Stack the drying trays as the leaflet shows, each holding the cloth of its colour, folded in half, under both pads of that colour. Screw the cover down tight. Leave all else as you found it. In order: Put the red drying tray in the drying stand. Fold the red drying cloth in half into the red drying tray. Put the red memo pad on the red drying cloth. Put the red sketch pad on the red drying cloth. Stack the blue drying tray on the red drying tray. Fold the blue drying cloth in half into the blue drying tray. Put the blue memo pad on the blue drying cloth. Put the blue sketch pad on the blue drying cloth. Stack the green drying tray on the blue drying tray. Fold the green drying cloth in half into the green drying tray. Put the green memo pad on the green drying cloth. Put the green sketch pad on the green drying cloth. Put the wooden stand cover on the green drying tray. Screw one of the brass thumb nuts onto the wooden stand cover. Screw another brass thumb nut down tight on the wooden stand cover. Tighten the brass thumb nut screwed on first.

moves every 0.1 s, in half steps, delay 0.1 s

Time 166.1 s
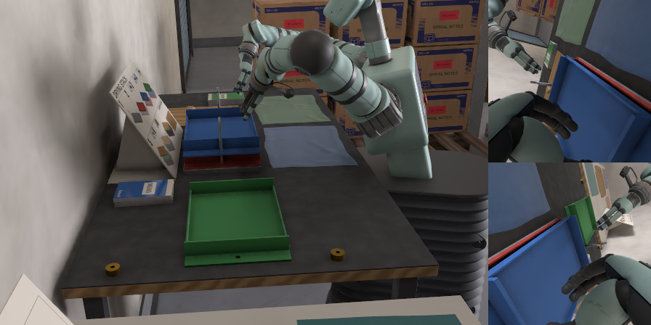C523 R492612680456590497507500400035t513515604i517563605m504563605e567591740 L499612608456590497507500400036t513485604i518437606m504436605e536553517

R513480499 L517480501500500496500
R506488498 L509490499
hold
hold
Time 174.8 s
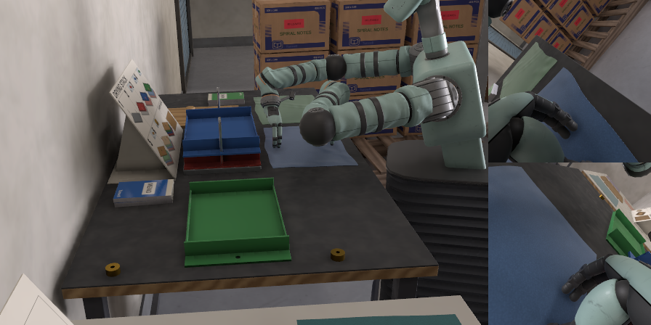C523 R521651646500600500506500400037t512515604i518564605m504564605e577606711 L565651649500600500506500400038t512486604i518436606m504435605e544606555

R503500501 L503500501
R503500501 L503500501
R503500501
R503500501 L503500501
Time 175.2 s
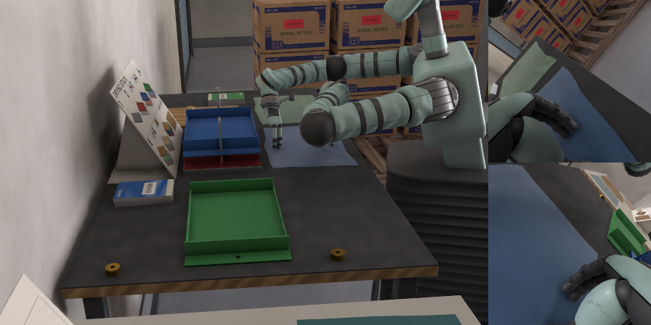C523 R521651646500600500505500400037t512515604i518564605m504564605e577606711 L565651649500600500506500400038t512486604i518436606m504435605e544607556

R503500501
R503500501 L503500501
hold
R503500501 L502500499
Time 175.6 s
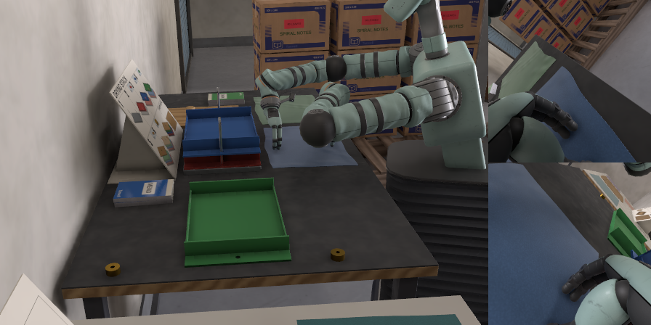C523 R521652646500600500505500400037t512515604i517564605m504564605e577606711 L565651649500600500506500400038t512486604i518436606m504435605e544607556

hold
L503500501m499500500
R502502499t500499501m500500501
L503502501
R503502501i501501501m500501501
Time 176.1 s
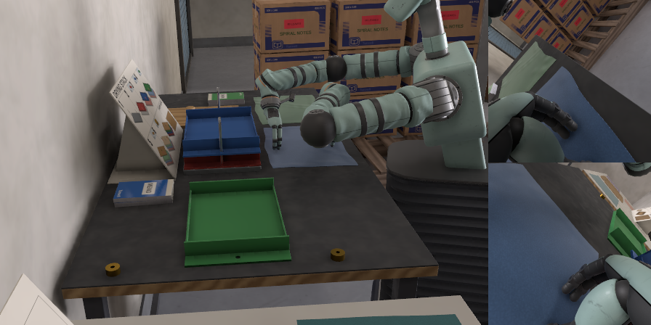C523 R521652646500600500505500400037t512514604i518564605m504564605e577607710 L565652649500600500506500400038t512486604i517436605m503435605e544607556

Ri500501500
Rt501500500
Ri500501500m500502500
Li501499499
R503500501m500503500
L500500500t501500501i501499500m501500501
hold
Li500500501
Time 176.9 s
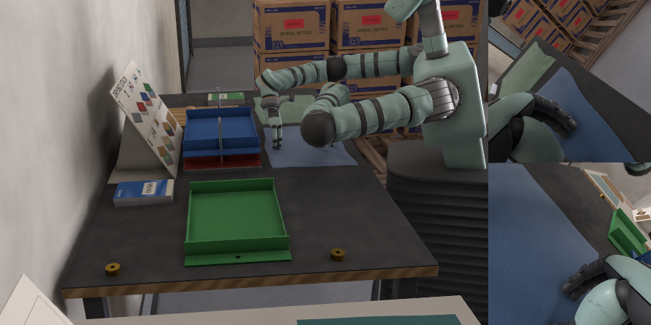C523 R521652646500600500505500400038t512514605i518564605m504566605e577607710 L565652649500600500506500400038t513486605i518435605m504436606e544607556

hold
Rm500500501 Lm500499500
R503502501
Li499501500
L502502499
Rt501503500i500498500m500499500 Lt500496499i500503499m500501499
Rt501509498i500494499m500497499 Lt500492498i500505499m500503499
Rt501515498i500491499m500495499 Lt501490498i500506499
Rt501516497i500491498m500494499 Lt501489499i500505500m500503500
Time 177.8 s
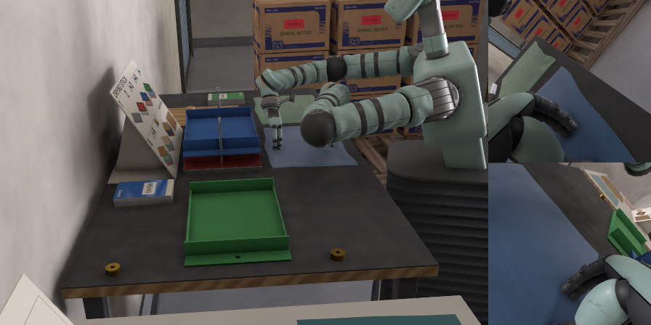C523 R521652646500600500505500400033t513517604i518561605m503564605e577607710 L565652649500600500506500400034t513484604i518438605m504437605e544607555

R502502503t501517496i500488498m500492499 Lt501486497i500509498m500504499
Rt501510497i500490498 L503502501t501486496i499512498m500506499
R502502503t499488503i500506502m500500501 Lt499508502i500500501m500500501
R503498501500500500500i500510502 L503498501t499513503i500495502
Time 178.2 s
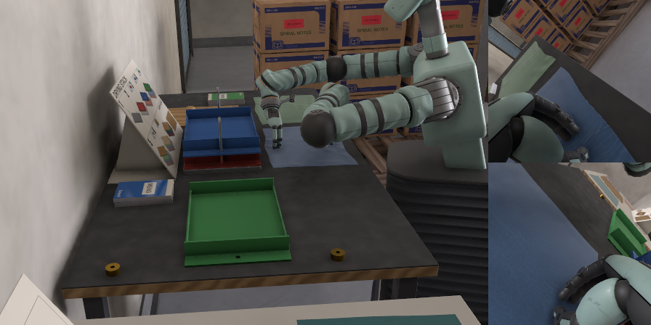C523 R521652646500600500506500400009t514534601i518551603m503560604e577607710 L565652649500600500506500400013t514468601i517444604m504442604e544607556

hold
Rt500493501i500506501m500501501 Li501494501m499497501
Rt500493501 L501500502t500505501i501494501
Lt500505501i501493501
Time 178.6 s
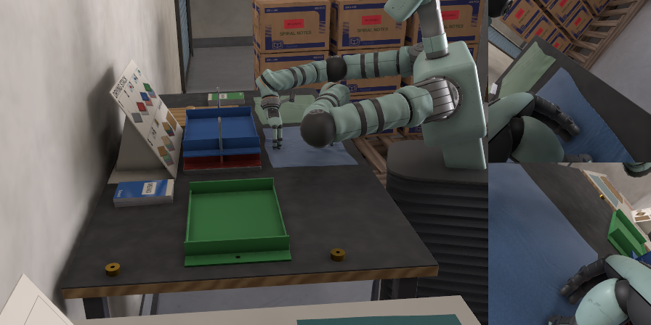C523 R521652646500600500506500400026t513522604i518560605m503560605e577607710 L565652649500600500506500400026t513480604i518442605m503440605e544607556

Rt500496500i500501500m500500501 Lt499502501i500496501m500500501
Lt499502500
R501502502i500499500m500499500 Lt499501500i500497500
R501504502t500501500 L502504499i500498500m500501500
Rt500506499i500496499m500498499
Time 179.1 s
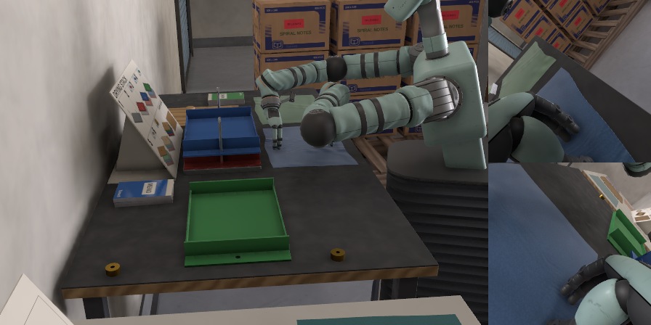C523 R521652646500600499506499400029t513518604i518560605m503559605e577607710 L565651649500600500506500400029t513481605i518440606m503440606e544607556

Rt501512498i500493498m500496499 Li500499500
Rt501514497i500491498m500495499 Lt500500499m501502500
R503504501t502522494i500489497m500493498 Lt500495499i500503499m501502499
Rt502522493i500489497m500493498 Lt501487497i500508498m501505498
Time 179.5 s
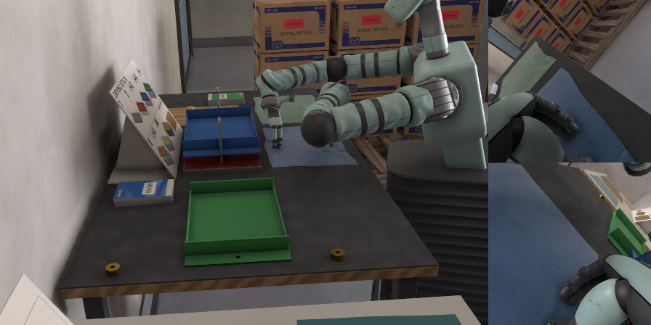C523 R521652646500600500505500400016t513526603i518553604m503557604e577607710 L565652649500600500506500400029t513481604i518440605m503440605e544607555

Rt501512496i500494498 Lt502479494i499514496m500508498
R501502502t499502500i500497500m500496500 Lt503475491i499518495m500508498
R501504502t499498502i499499501 L501502502t502484494
Rt499496502i500500501m500500501 Lt498514505i501492503m500497502
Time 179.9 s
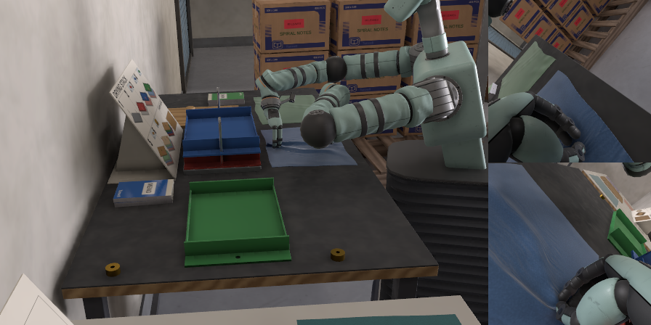C523 R521652646500600499506499400000t515537600i518549603m503551603e577607710 L565652649500600500506500400000t514460598i517453602m504447603e544608556

Rt499495502m500501501 L502502499t499515506i500493503m500497502
Rt499493502i500502501 Lt499512505i500493503m500496503
Rt498492503i500503502m500502502 Lt500505502m500497502
Rt498492503i500504502 Lt500498500i500499501m500500501
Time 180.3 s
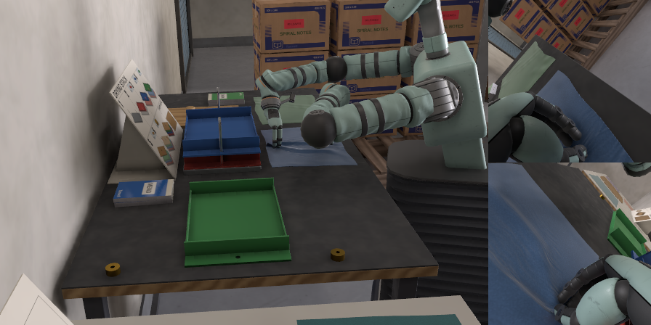C523 R521652646500600499505499400004t514533602i518549604m503550604e577607710 L565652649500600500506500400008t513469603i517450604m504447604e544607555

Rt498492503m500503502 Lt501492498i500503499m500502500
Rt498494502m500502501 L501504502t500493498
Rt499498501i500501501m500501501 Lt501489496i500506498m500504499
R501504502t499502500i500498500m500499500 Lt501492497i500506498
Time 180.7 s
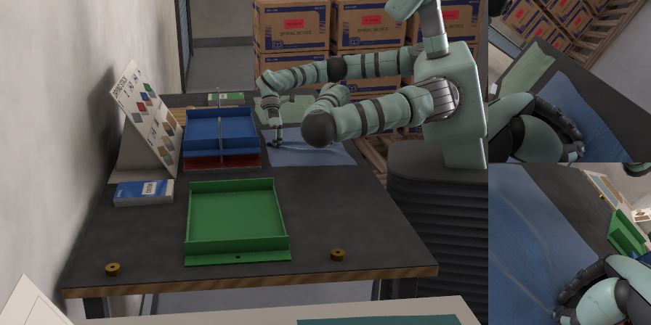C523 R521652646500600499505499400005t514532603i517549605m503550605e577607710 L565652649500600500506500400000t514462601i517452603m504449604e544608556

Rt500508497i500494498m500497499 Lt502486493i500511496m500506498
R502498499500500500500t501514494i500490496m500494498 L500498500500500500500t499509504i500497502m500500502
Ri499490496 Lt499508503i500497501m500497501
Lt501496499i499504499m500501500
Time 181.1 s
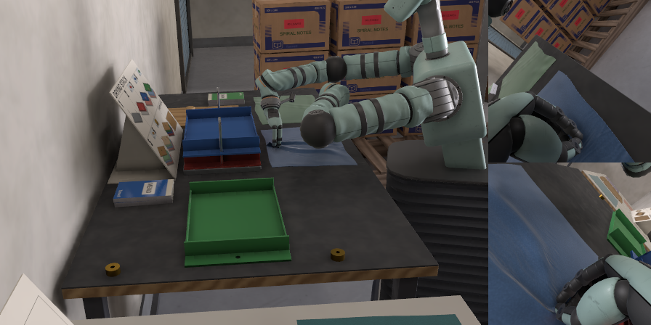C523 R521652646500600499505499400000t514536602i518548604m503547604e577607710 L565652650500600500506500400000t513465603i518452604m504451604e544608556

Ri499490496 Lt503482492i499511496m500505498
Rt501511495 Lt503479489i499513494m500507497
Rt501510496i500491497 Lt499510503i501498501m500499502
Rt501509497 Lt500512504i501498502
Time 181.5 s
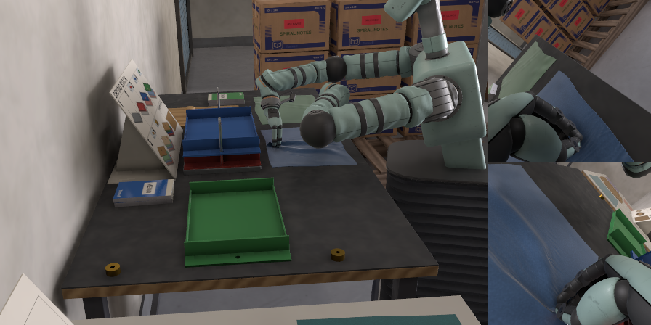C523 R521652646500600499505499400000t514536602i517548605m503547604e577607710 L565652650500600500506500400000t512459601i517453604m503454603e544607556

Rt500508497i500492497 L502498499t500514503i501494502m500494502
R501496502t500504499i500496498m501500500 L503496501t500510502i501491502m500493501
R501492502t499497501i500501500m500503501 L503494501t500506501i501493501m500495501
R503488501t499486502i500511501m500510501 L503492501t500508500i501489500m500493500
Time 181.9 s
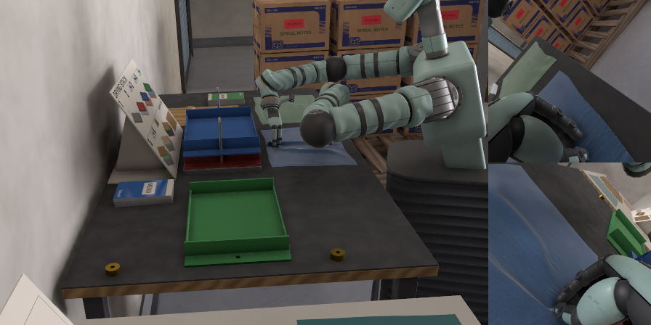C523 R521651646500600499505499400000t514536602i518546604m504547604e577607710 L565651649500600500506500400014t512473605i518447606m503447605e544607556

R504488500t499490502i500506501m500505501 L503488501t500502500i500497500m500499500
R503490501t500488501i500508501m500507501 Lt500506500i499495500m500495500
R503494501t500488501i500510501m500510501 Lt500510500i499493500m500490500
Rt500484500i500515500m500515500 Lt500515500i500487500m500485500
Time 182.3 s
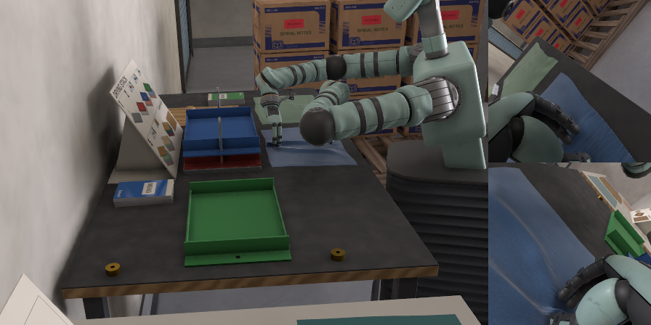C523 R521650646500600499505499400023t513522605i518557605m504557605e577606710 L565650649500600500506500400028t512480605i518439606m503441605e544606556

Rt500483500i500516500m500516500 Lt500515500i500487500m500486500
hold
hold
hold
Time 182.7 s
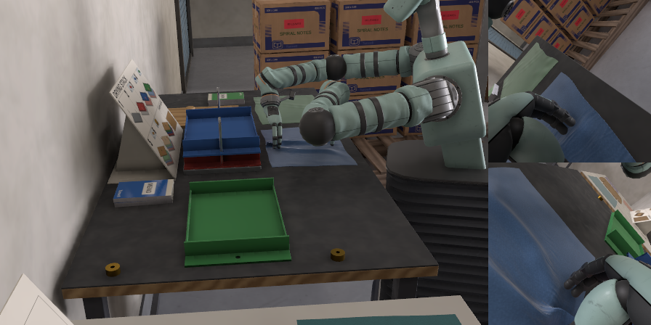C523 R521650646500600499505499400054t513506605i518573605m503573605e577606710 L565650649500600500506500400055t512494605i518427606m503427605e544606556

hold
R503498501
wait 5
R504498502
hold
hold
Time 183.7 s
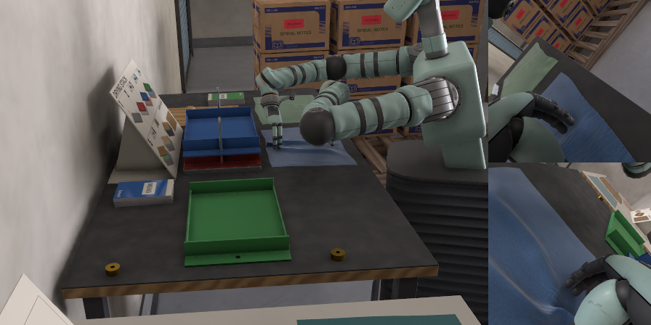C523 R521650646500600499505499400056t513505605i518573605m503573605e577606711 L565650649500600500506500400056t512495605i518427606m503427605e544606556

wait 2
R503498498 L503498498
R502500496500498500500 L502500496500498500500
R501500494 L502502496
R502500496503498501500 L503500498498498501500
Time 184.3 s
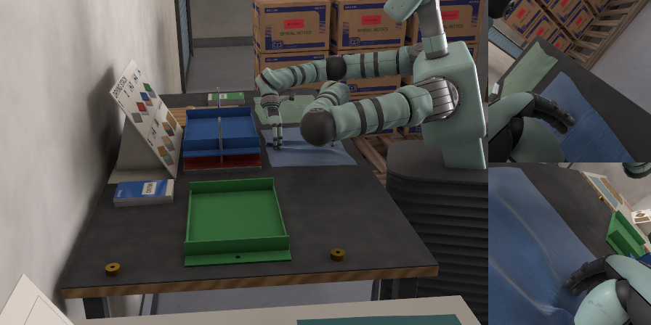C523 R521651645500600499506499400056t513505605i518573605m503573605e576606710 L565651649500600500506500400056t512495605i518427606m503427605e544606555

L502498499
R502498499
hold
L503498501
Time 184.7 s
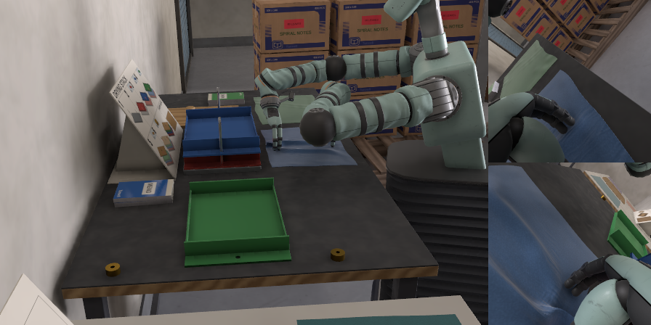C523 R521651645500600500507500400056t513505605i518573605m503573605e576606709 L565651649500600500507500400056t512495605i518427606m503427605e544606555

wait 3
R503498501 L503498501
R503500501 L503502501
R503502501 L503504501
R503502501 L502504499
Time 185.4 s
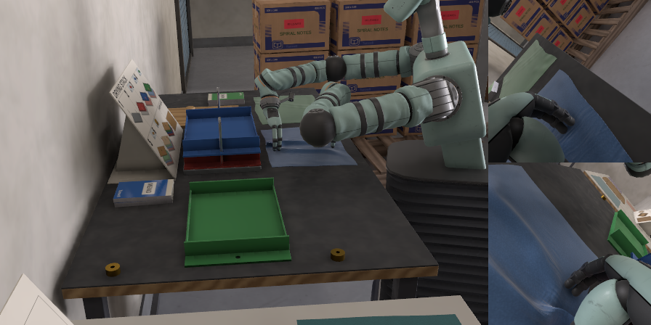C523 R521652645500600500507500400056t513505605i518573605m503573605e576606709 L565652649500600500507500400056t512495605i518427606m503427605e544607555

R503502501
R503504501 L503504501500500500500i500500499
Rm500501500 Lt501500500
L500502500m500499500
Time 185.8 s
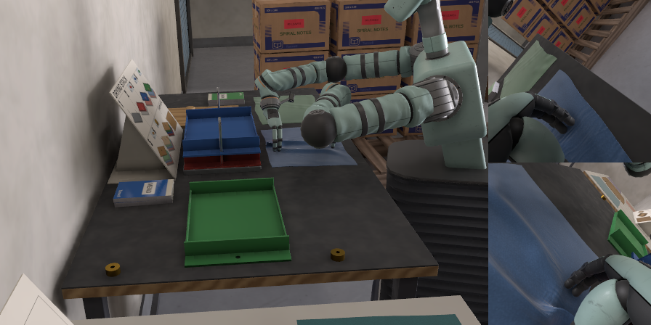C523 R521652645500600500507500400056t513505605i518573605m503573605e576607709 L565652649500600500507500400056t512495604i518427605m503427605e544607555

Ri500501500
R503504501m500502501
hold
Rt500501500 L503504501
Lm501499501
Rm501502501 L502502499t502499500m501498501
R503502501t500503500i500499500m500499500 Lt501497500i500503500m500500501
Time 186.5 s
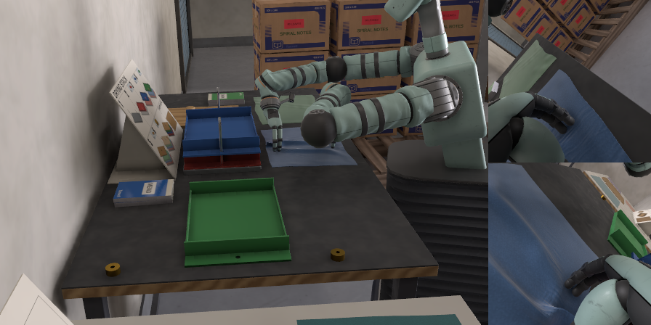C523 R521652645500600500507500400056t513505604i518573605m503573605e576607709 L565652649500600500507500400056t512495604i518427605m503427605e544607555

Rt500509500i500494500m500497500 Lt501493500i500506500m500502500
Rt501515499i500490500m500495500 Lt501488500i500509500m500504500
Rt501516499i500490500m500494500 Lm500505500
R502504503t501520497i500487498m500492499 L501504502t501483499i500509500m500507500
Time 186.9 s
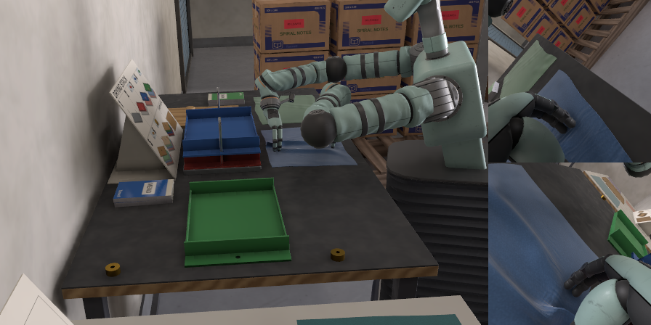C523 R521652644500600500507500400046t513512604i518569606m503571605e576607709 L565652648500600500507500400050t512493604i518433605m503427605e544607555

Rt501511498m500492499 Lm500507499
Rt500504499i500491499 Lt502481497i500508499m500509499
Rt500495501i500498500m500499500 Lt501485498
Rt499488502i500504501m500502501 L501502502t501491499i500505499m500504500
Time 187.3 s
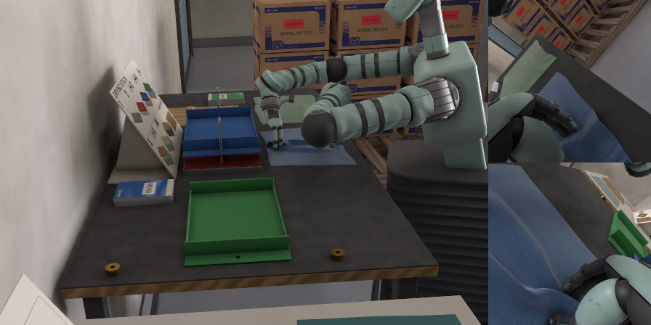C523 R521652644500600500507500400026t514525602i518563604m503565604e576607709 L565652648500600500507500400032t513481604i518439605m503435604e544607555

Rt499487502i500505501m500503501 Lt500499500i500504500m500503500
R501504502t499488501 L502502499t500502501i500503500m500502501
Rt499489501i500504501m501502501 L502504499t500503501m500502501
R501504502t499489500i500505500
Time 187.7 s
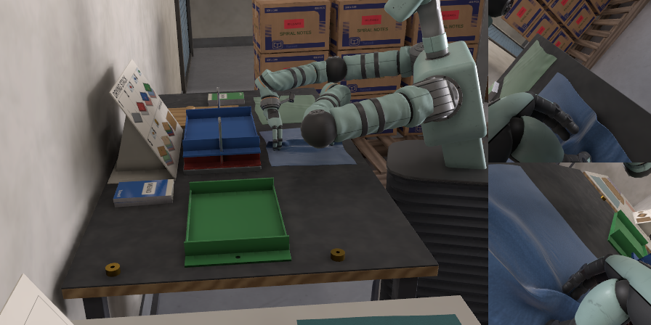C523 R521652645500600500507500400037t513516604i518565605m503566605e576607709 L565652649500600501507501400024t513477603i518441605m503439605e544607555

Rt500491500 Li500502500
Rt500493500i500506500m500502501 Lt500503500
Rm500502501 Li500501500
Rt500504500i500498500m500500501 Lt500504501i500500501
